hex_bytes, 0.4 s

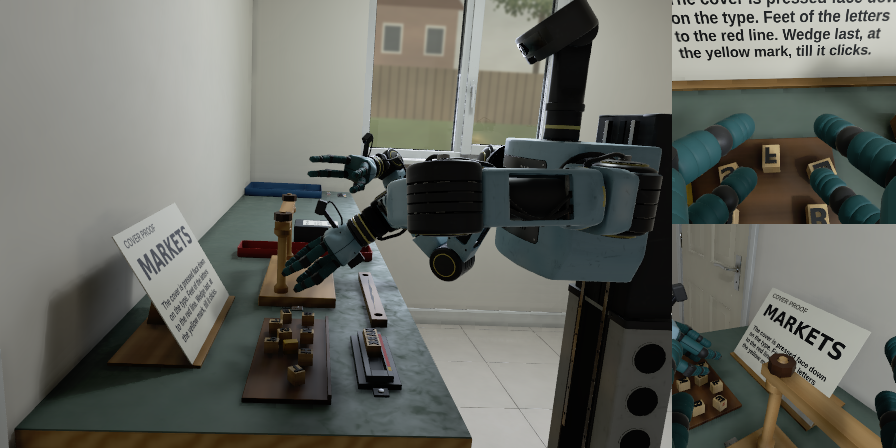R 1 120 1213, -64 7 -76, -76 -19 62, 112, tips 19 -66 131, 19 66 131, -19 66 131, -19 -66 131. L -61 283 927, -79 61 2, 2 0 100, 33, tips 19 25 131, 19 -25 131, -19 -25 131, -19 24 131. Base. Camera 403, 1 19 98, 100 -5 0

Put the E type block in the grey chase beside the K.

7FE8027FD80080080000080080080080080080080080080080080080074495E9B2A2180E651B48800800800800800800800800800800800800800800800
